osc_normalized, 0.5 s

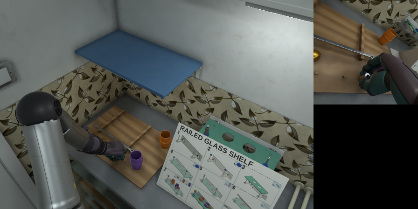R 442 251 895, 1 0 -100, 92 -39 1, 10, tips 15 34 124, 24 59 125, 6 59 125, -10 40 65, -21 39 58. Base. Camera 24 -288 1834, 59 44 -68, 60 -80 0

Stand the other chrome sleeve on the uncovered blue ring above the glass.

[0.004, 0.003, 0.106, 0.000, 0.000, 0.000, 1.00, 0.000, 0.009, -0.001, -0.002, -0.010, -0.002, 0.000, -0.010, -0.003, 0.001, -0.001, -0.025, -0.001, 0.000, -0.014, 0.000, 0.000, 0.000]
